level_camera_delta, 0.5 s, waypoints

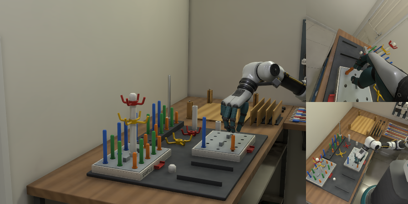R 281 427 1489, -11 99 -12, -71 -16 -69, 26, tips 16 26 124, 24 67 125, 6 67 125, -10 40 66, -21 39 59. Base. Camera 541, 0 22 98, 100 0 0

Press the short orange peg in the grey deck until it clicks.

R501501502498497501501t500500500m500501500r500500500l500501499 B500500500
